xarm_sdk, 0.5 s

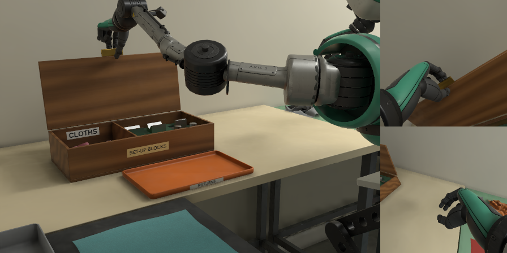R 495 -210 242, 0 51 -86, 100 0 0, 18, tips 15 31 124, 24 63 125, 6 63 125, -10 41 66, -21 39 60. L 742 450 304, 43 0 -90, -90 -1 -43, 16, tips 15 -31 124, 24 -62 125, 6 -63 125, -10 -40 66, -22 -39 59. Base. Camera -514 946 434, 82 -50 -27, -52 -85 -1
right.set_servo_cartesian([494.8, -209.7, 241.9, -179.7, -30.4, 90.0])
right.set_gripper_position(157)
right.move_thumb(15.0, 30.6, 124.1)
right.move_index(23.6, 63.3, 124.8)
right.move_middle(6.3, 63.5, 125.2)
right.move_ring(-9.8, 40.7, 66.0)
right.move_little(-21.4, 39.3, 59.5)
left.set_servo_cartesian([742.0, 449.5, 303.6, -154.3, -0.2, -89.6])
left.set_gripper_position(144)
left.move_thumb(15.1, -31.2, 124.4)
left.move_index(23.5, -62.3, 125.1)
left.move_middle(6.4, -62.7, 125.3)
left.move_ring(-9.7, -40.3, 66.2)
left.move_little(-21.6, -39.2, 59.4)
base.move(0.0, 0.0, 0.0)

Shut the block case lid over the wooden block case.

right.set_servo_cartesian([495.0, -209.8, 241.9, -179.7, -30.4, 90.0])
right.set_gripper_position(161)
right.move_thumb(15.0, 30.1, 124.0)
right.move_index(23.6, 64.0, 124.8)
right.move_middle(6.3, 63.8, 125.1)
right.move_ring(-9.8, 40.8, 66.1)
right.move_little(-20.9, 39.6, 58.9)
left.set_servo_cartesian([728.1, 449.4, 304.5, -153.6, -0.1, -89.6])
left.set_gripper_position(138)
left.move_thumb(15.1, -31.3, 124.7)
left.move_index(23.8, -62.2, 125.6)
left.move_middle(6.3, -62.8, 125.0)
left.move_ring(-9.7, -40.2, 66.6)
left.move_little(-21.4, -39.4, 59.1)
